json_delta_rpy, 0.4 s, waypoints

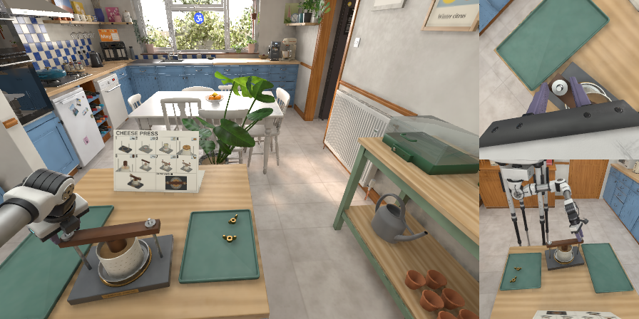R 578 539 209, 15 41 -90, 94 -33 1, 41. Base. Camera 259 12 691, 84 11 -53, 13 -99 0

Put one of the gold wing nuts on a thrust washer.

{"arm": {"position": {"x": 7.8, "y": -19.4, "z": 50.1}, "rotation": {"roll": -1.7, "pitch": 1.0, "yaw": -5.3}, "grip": 0.66}}
